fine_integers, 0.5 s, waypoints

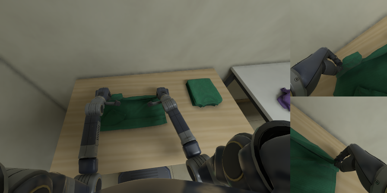R 559 -159 847, 32 0 -95, 95 0 32, 0, tips 16 40 125, 22 52 126, 7 50 126, -12 47 121, -28 49 109. L 552 183 906, 33 0 -94, -94 0 -33, 0, tips 16 -39 125, 21 -51 126, 8 -51 126, -13 -47 122, -28 -49 109. Base. Camera 103 -8 1547, 55 -6 -83, -11 -99 0
55917,-15942,84658,20493,20384,3350,0,1647,3952,12464,2243,5188,12618,667,5001,12593,-1236,4707,12131,-2800,4928,10929,55240,18264,90622,-20368,20425,-3521,0,1613,-3865,12495,2147,-5083,12583,827,-5068,12579,-1287,-4661,12183,-2789,-4910,10931,0,0,0

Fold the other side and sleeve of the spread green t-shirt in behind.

54759,-15945,84125,19796,19692,4419,0,2049,7954,10129,1789,2596,11318,483,3761,11872,-1236,4701,12131,-2788,4950,10928,50719,18330,87963,-19713,19768,-4508,0,2088,-7966,10193,1845,-2583,11282,481,-3844,11863,-1287,-4655,12183,-2783,-4930,10929,-2,4,0
